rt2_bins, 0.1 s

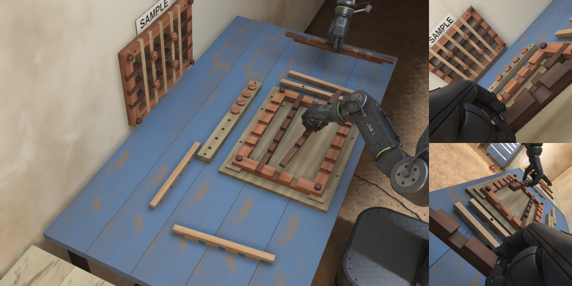R 487 -262 106, 0 0 -100, -7 100 0, 13, tips 13 25 104, 20 51 106, 5 51 105, -9 36 47, -18 35 43. L 439 177 103, 20 -1 -98, -97 15 -20, 13, tips 13 -25 104, 20 -52 105, 6 -51 106, -9 -36 47, -18 -35 42. Base. Camera 235 1277 1102, 31 -64 -71, -89 -45 1

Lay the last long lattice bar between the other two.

0 128 128 128 128 128 128 254 128 128 128 128 128 128 128 128 128 128 128 128 128 128 128 127 126 120 128 127 132 255 128 128 128 128 128 128 128 128 128 128 128 128 128 128 128 128 128 128
